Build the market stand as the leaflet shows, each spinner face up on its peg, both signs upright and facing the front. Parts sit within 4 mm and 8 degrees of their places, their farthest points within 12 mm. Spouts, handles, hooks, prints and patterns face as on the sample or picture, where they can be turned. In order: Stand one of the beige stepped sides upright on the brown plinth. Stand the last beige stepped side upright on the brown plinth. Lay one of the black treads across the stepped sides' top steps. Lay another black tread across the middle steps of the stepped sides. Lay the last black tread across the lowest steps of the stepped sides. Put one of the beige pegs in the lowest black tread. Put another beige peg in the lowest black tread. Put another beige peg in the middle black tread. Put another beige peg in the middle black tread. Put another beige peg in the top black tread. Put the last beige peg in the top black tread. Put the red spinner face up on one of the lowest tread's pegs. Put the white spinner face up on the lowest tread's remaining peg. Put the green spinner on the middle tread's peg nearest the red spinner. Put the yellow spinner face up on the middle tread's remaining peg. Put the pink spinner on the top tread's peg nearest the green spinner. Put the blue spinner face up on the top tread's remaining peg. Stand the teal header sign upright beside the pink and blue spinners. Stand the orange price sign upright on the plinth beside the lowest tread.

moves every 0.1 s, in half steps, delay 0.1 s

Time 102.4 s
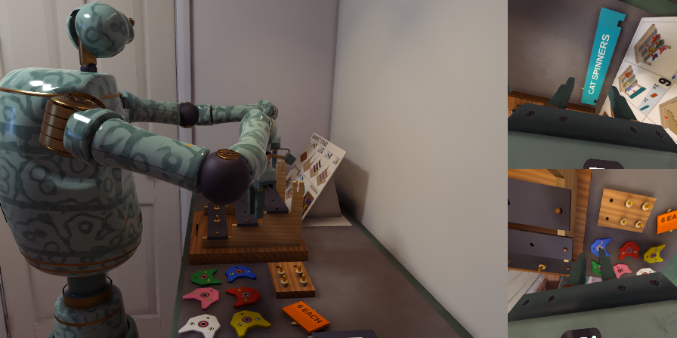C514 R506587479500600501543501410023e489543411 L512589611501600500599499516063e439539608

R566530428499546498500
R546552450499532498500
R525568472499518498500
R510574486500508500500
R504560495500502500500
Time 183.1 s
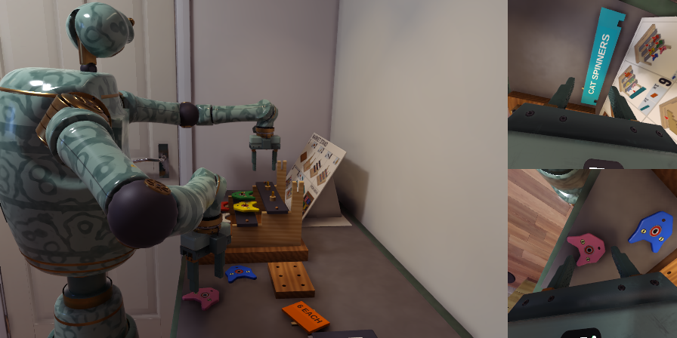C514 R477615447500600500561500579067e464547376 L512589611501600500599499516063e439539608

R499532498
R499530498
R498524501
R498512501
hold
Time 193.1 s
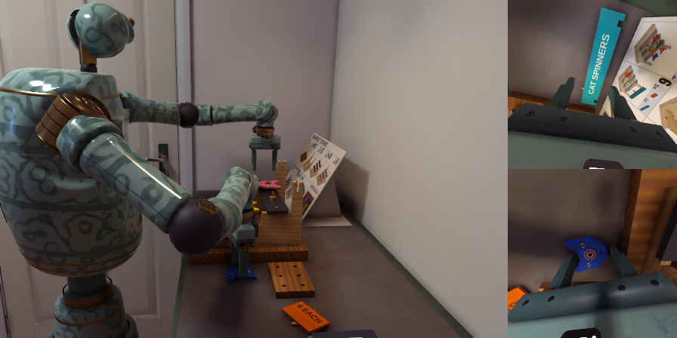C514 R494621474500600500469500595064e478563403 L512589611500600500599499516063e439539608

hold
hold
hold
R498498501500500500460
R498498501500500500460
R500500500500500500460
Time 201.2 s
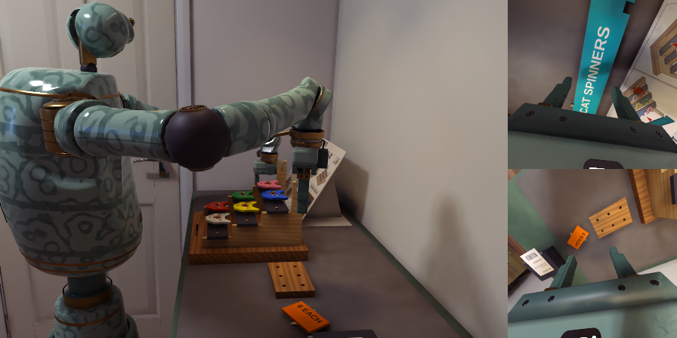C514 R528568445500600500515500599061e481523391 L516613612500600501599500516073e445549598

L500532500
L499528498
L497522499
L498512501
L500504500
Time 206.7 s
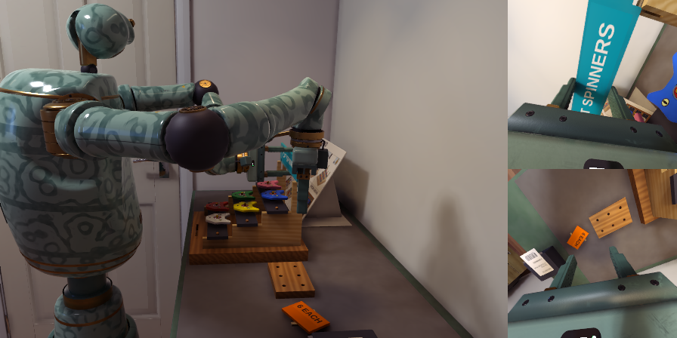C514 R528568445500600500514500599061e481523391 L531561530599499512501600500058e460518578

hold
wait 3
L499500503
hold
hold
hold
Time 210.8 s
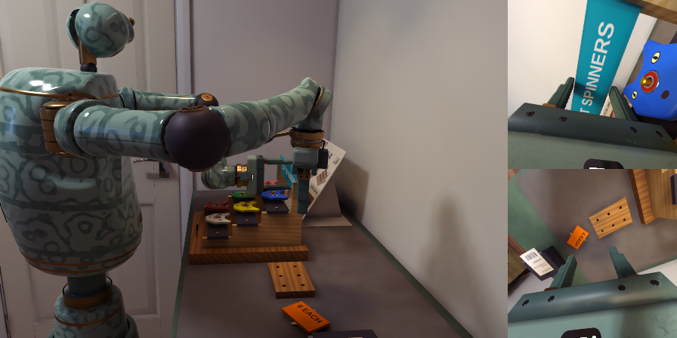C514 R528569445500600500513500599063e481523390 L531571531599498512502600501065e460529579

R501568468502466499511
R503588460502456499500
R502602454499448498500
R502608451499446498500
R502606454499446498500
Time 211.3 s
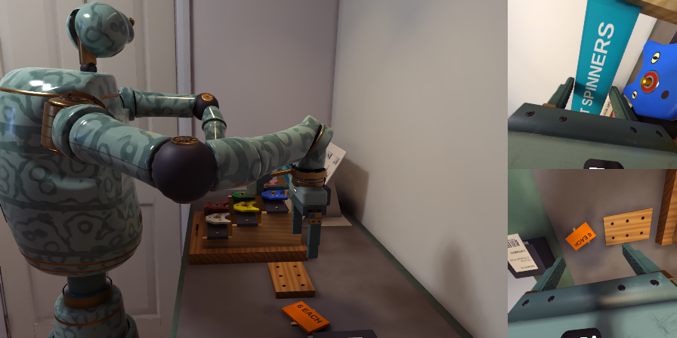C514 R528588436500600500479500598105e477535385 L531571531599498512502600501065e460529579

R502596461500456500500
R501580471500468500500
R500556486501482497500
R500536496501492497500
R499516498
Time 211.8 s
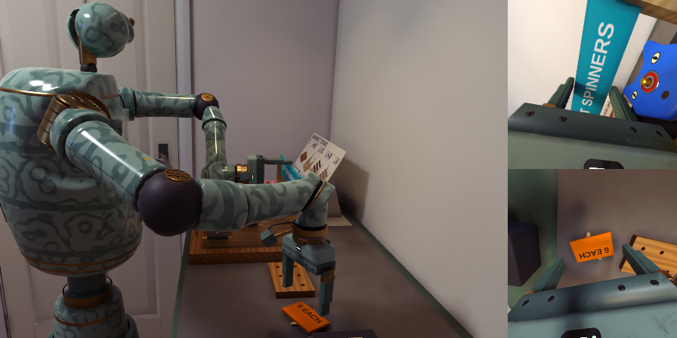C514 R529612427500600500447500585105e472546383 L531571531599498512502600501065e460529579

hold
R500498500
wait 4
R499498503
hold
hold
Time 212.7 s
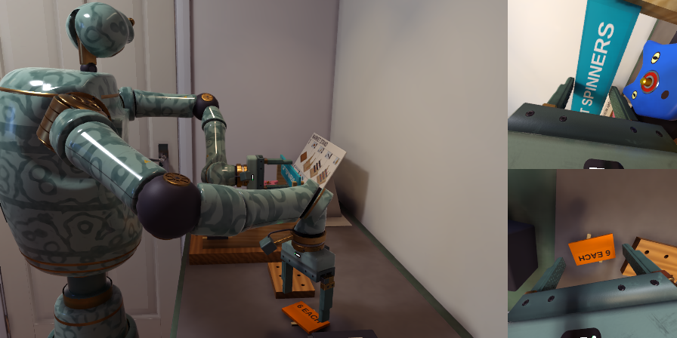C514 R529614427500600500446500584105e472547383 L531571531599498512502600501065e460529579

hold
R499510498
R499520498
R498528501
R498532501
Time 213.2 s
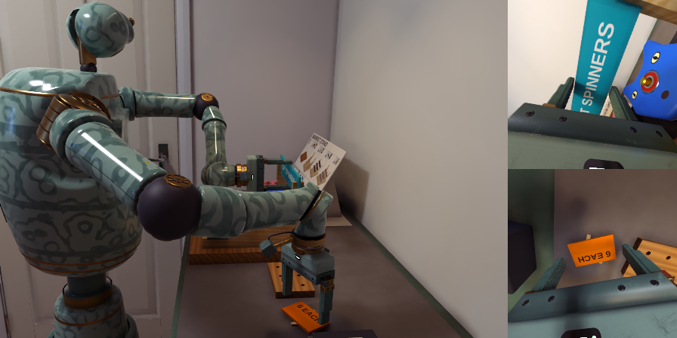C514 R529616427500600500446500584105e472547384 L531571531599498512502600501065e460529579

R500530500
R499522498
R499512498500498500500
hold
hold
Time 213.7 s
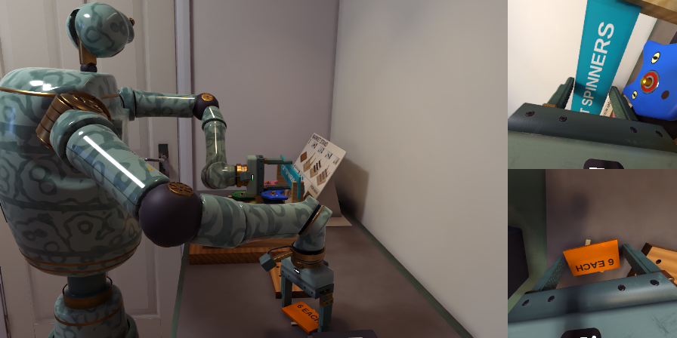C514 R529623427500600500446500584105e472550385 L531571531599498512502600501065e460529579

R498498501
R498498501500500500460
R500498500500500500460
R500498500500500500460
R500498500500500500490
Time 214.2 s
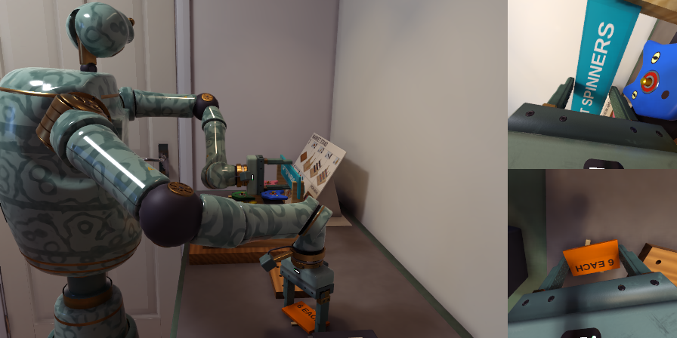C514 R529623427500600500445500584088e472550385 L531571531599498512502600501065e460529579

R498496501500500500490 L496498500
R498486501500500500490 L483498499
R500472500 L470492498
R499456503501500497500 L464466495
R495448510503494493500 L467442492497500502500
R488452529512484481500 L472450478484498515500e496466509
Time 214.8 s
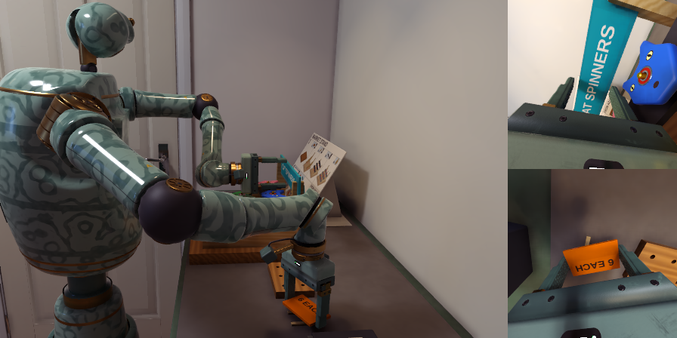C514 R529617427501600500445500584088e472548384 L525568530599498512502600501065e459529582

R480462548520474468500 L477474463468494532500
R476468560527468460500 L481502448458492543500
R473468566530464457500 L485520443452492547500
R474468571529462456500 L486530440450490548500
R472466572531462455500 L485530439449490551500
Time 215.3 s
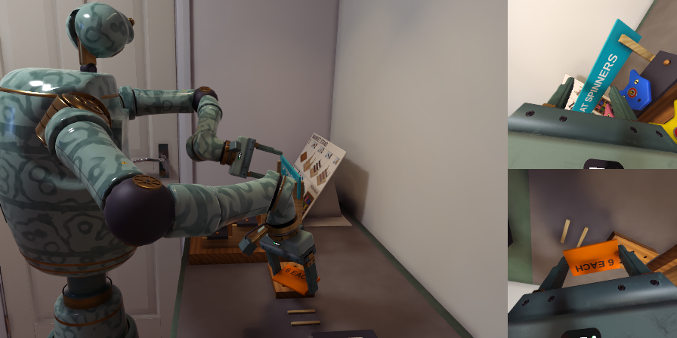C514 R524607440527594521428505569088e463545374 L520564520594530513474592471065e459524581

R469464571531462455500 L484528437449492551500
R468464570531462455500 L483526435448492549500
R468464570529464456500 L481526436450492548500
R467464568529464456500 L481524436450492548500
R471468559525468461500 L482520433449492551500
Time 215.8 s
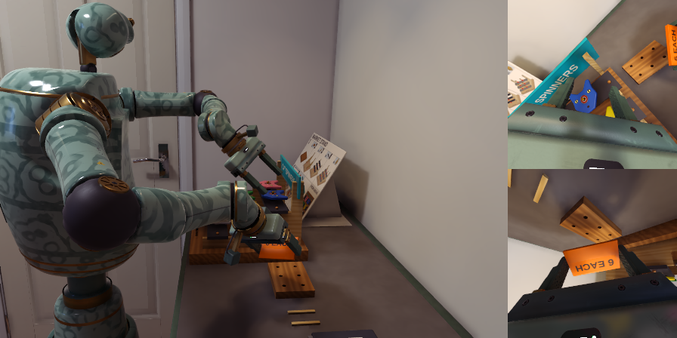C514 R517598459548568555414523545088e453544368 L516572503570571495445550433065e461527576

R473474548520474468500 L482520433449492551500
R482480535515482479500e498506501 L482518433450492548500
R488488522510488486500e501502502 L480516435450492548500
R495494510 L483512442456492542500
L486510452463492535500
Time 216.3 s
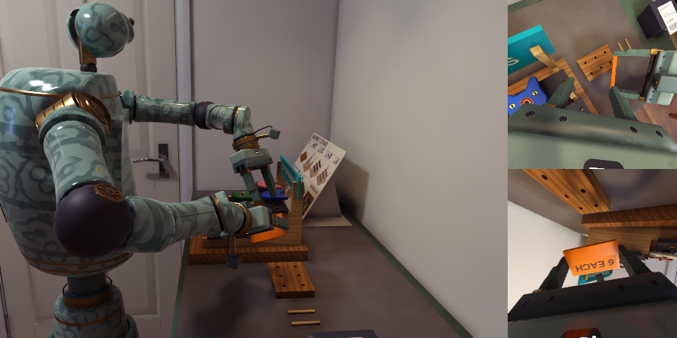C514 R511591470549545575414540532088e451546367 L511577485534586462442487420065e462536572

R500500500500500500500 L489508464473496524500
L493504478482498516500
L496502490491498508500
hold
hold
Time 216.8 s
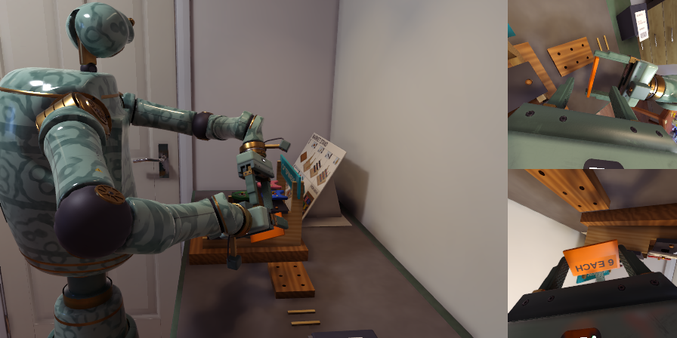C514 R511591470548544576414540532088e451547367 L508579477518581444451458424065e461544569

R497498499
hold
L500500500500500500461
L503508493
L506518487
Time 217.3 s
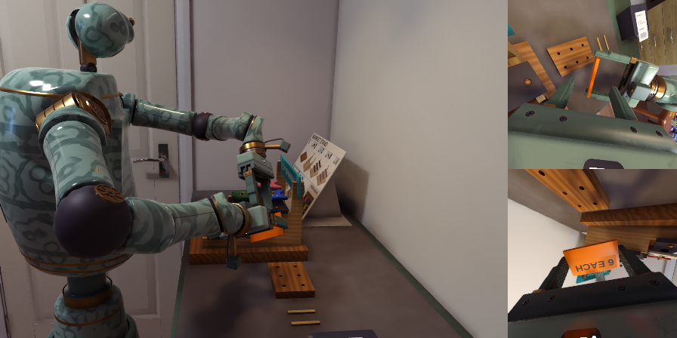C514 R511591470548544576414540532088e451546367 L509579477518581444451457424065e461544569

R500500500 L508528479
L507534474
L507532477500500500500
L504522483
L501512490
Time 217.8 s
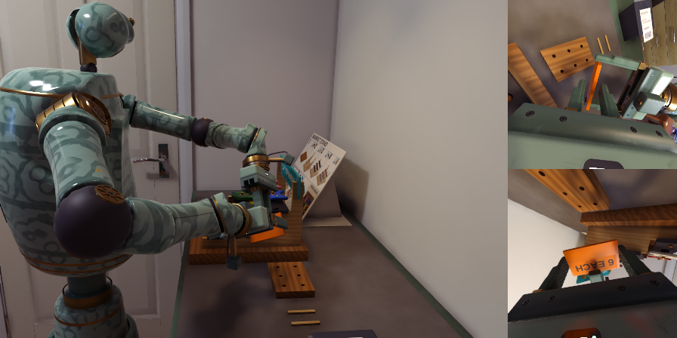C514 R511591470548544576414540532088e451547367 L511587471517581444451457424026e461548563

hold
hold
hold
L498498501500500500474
hold
hold
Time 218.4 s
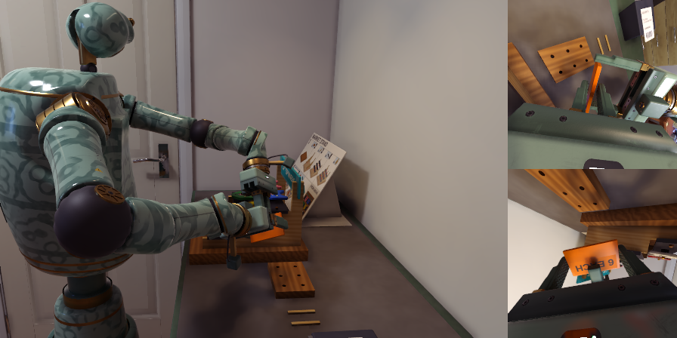C514 R511591470548544576414540532088e451547367 L511588470517581444451457424005e461549562

hold
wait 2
R500500500500500500522
hold
R498498501
hold
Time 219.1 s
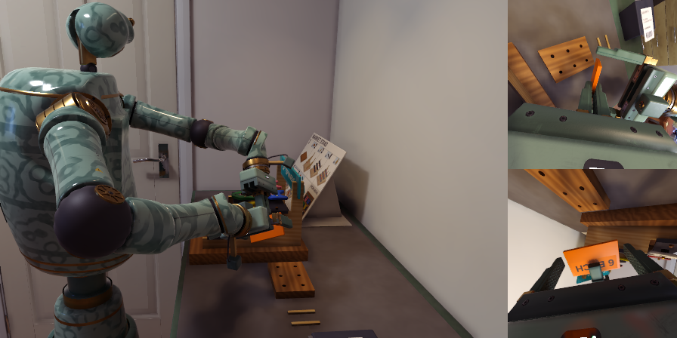C514 R511592470548544576414540532110e451547367 L511588470517581444451457424005e461549562

hold
hold
R496496493 L498492501
R491490482 L498480504
R490482466501506494500 L489468512503506498500
R496474448504514491500 L472462527511514495500
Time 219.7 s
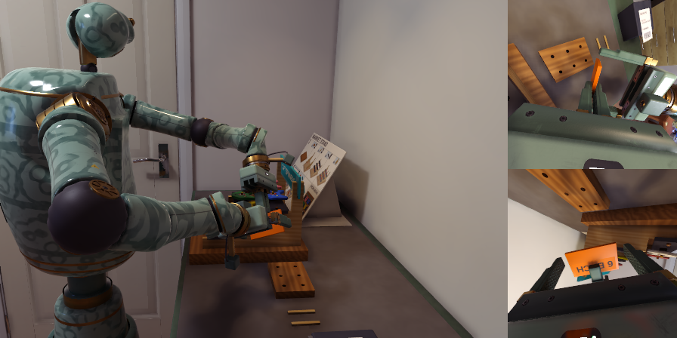C514 R510590468549544576414540532110e450545366 L510586471517581444451458424005e461548562

R513476445505522485500e460480478 L451468545518524491500
R536484452507532477500e469510489 L429486568526534488500
R544488465508532476500 L417500586532542487500
R537490477507526481500 L410504594536544487500
R522496486503516489500 L408504594536546487500
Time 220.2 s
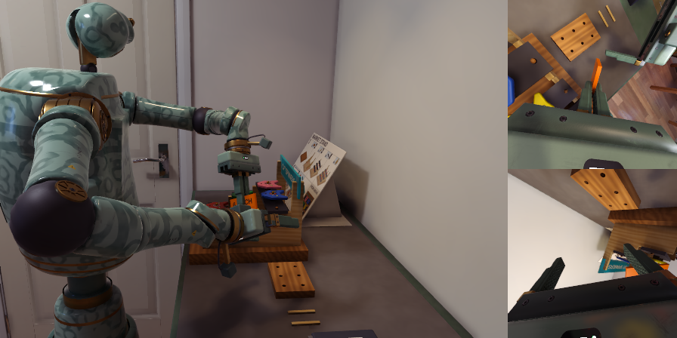C514 R516586456571530564431550552110e441544362 L495581487513590458428479434005e460540575

R509498492 L409502593536546487500
L411502591536546487500
L412502593536546487500
L416510588535542488500
L424524579532538487500
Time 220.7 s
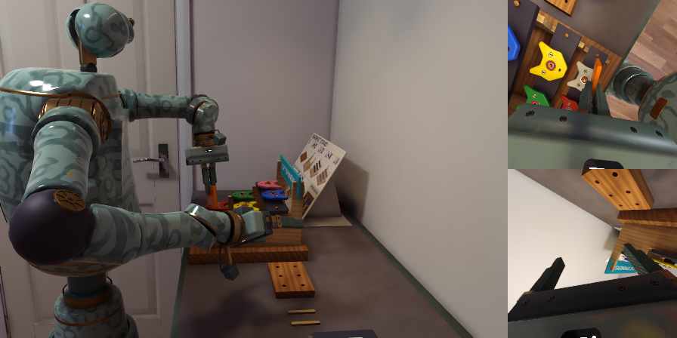C514 R518585454575528560436552556110e440547363 L472582511515597483406508466005e454530591

L441542561525530491500
L463556542517520494500
L477568524510512496500
L489574512504506500500
L495564503
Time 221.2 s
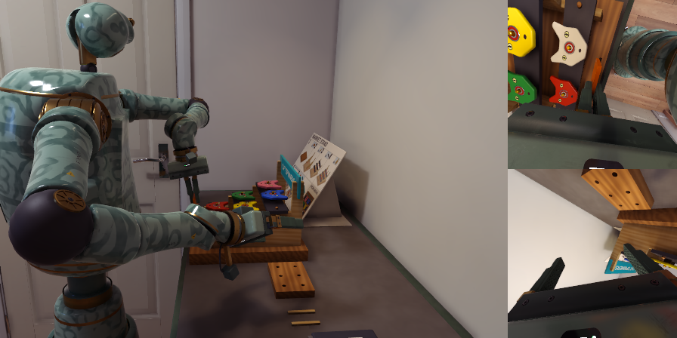C514 R518585454575528560436552556110e440547363 L460595523519598496402519488005e450534598

L498546501
L499526498
hold
hold
hold
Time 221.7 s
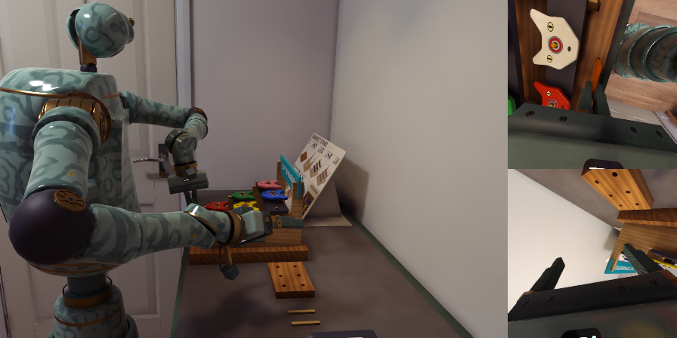C514 R518585454575528560436552556110e440547363 L460604524519598496402518488005e448543597

L500506500
L499510498499502498500
L496510498
L496506498
L496504500
L496502500501500502500
